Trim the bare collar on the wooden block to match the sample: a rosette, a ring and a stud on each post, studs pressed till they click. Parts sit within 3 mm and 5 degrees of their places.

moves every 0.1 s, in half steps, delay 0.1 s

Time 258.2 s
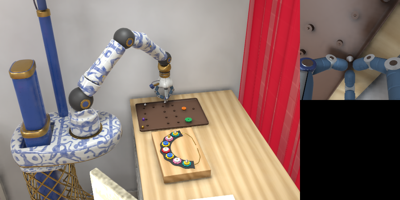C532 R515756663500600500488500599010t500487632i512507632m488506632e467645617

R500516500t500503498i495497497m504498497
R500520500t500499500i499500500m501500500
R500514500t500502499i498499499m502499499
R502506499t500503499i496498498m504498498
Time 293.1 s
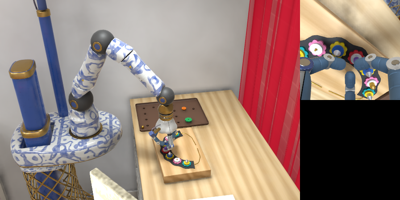C532 R508742547501600500470500595017t500483632i514508632m486508632e448626569

R458508595501496502500
R458512595501496502500
R458514595
R458516595503496501500
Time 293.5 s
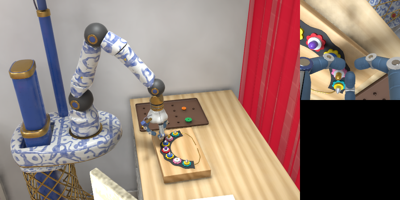C532 R500744568500600499467501595018t500483632i515508633m485509632e442623577

R457518593
R457520593501496502500
R461522591
R464524583502496499500
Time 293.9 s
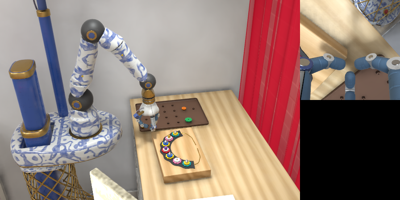C532 R492747586500600499465501594018t500483632i515508633m485509632e440622581

R467524572
R473522557503498501500
R482518542
R490510522
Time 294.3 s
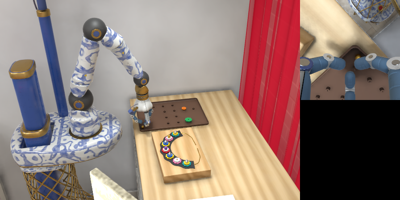C532 R484753603500600499463501593018t500483632i515508633m485509632e442623587

hold
R500500500
R500500500
Rt500503500i497499500m502499500
